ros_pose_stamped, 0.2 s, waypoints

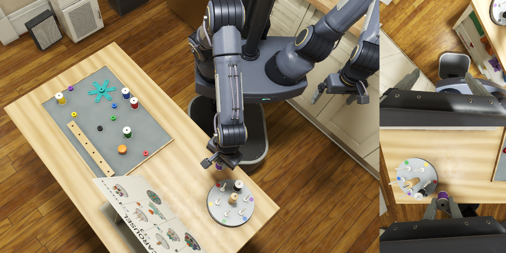R 494 -159 171, -1 0 -100, -69 -72 0, 27. L 319 205 294, 0 0 -100, 0 -100 0, 110. Base. Camera 874 -314 1185, -45 5 -89, 1 100 5
right_pose: {position: {x: 0.4942, y: -0.1589, z: 0.1709}, orientation: {x: 0.929, y: -0.371, z: -0.003, w: 0.001}}
right_gripper: {position: 0.0271}
left_pose: {position: {x: 0.3187, y: 0.2053, z: 0.2940}, orientation: {x: -1.000, y: 0.000, z: -0.001, w: 0.000}}
left_gripper: {position: 0.1100}
base: {forward: 0.0000, left: 0.0000, turn_left: 0.000}

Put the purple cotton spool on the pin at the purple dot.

right_pose: {position: {x: 0.5326, y: -0.1159, z: 0.1772}, orientation: {x: 0.929, y: -0.371, z: -0.001, w: -0.001}}
right_gripper: {position: 0.0000}
